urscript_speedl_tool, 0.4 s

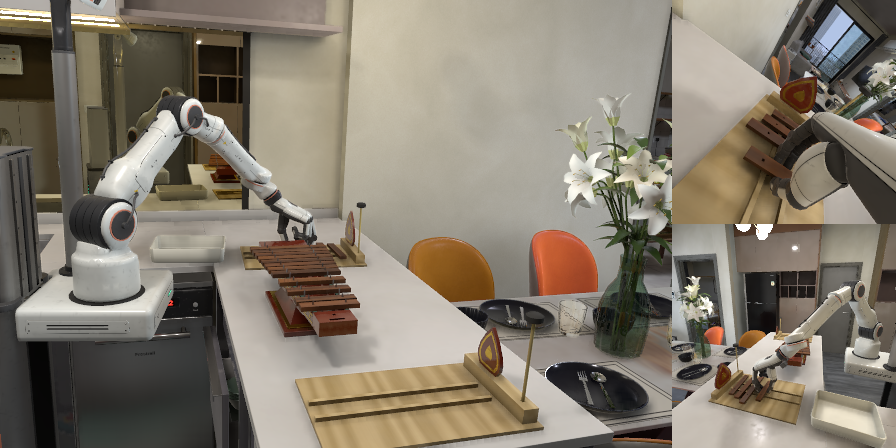R -113 556 1877, 4 100 1, 97 -4 22, 21, tips 21 44 177, 34 86 178, 9 87 178, -14 57 93, -30 56 84. Base. Camera 589, 1 24 97, 100 -5 0

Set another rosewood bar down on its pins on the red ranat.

speedl(in_tool([-0.002, 0.001, -0.041, 0.00, 0.00, 0.00]), a=5)
rq_move(246)
set_thumb([0.005, 0.032, -0.012])
set_index([-0.002, -0.016, -0.005])
set_middle([0.001, -0.016, -0.007])
set_ring([0.000, 0.000, -0.010])
set_little([0.002, 0.002, -0.009])
set_base([0.000, 0.000, 0.000])
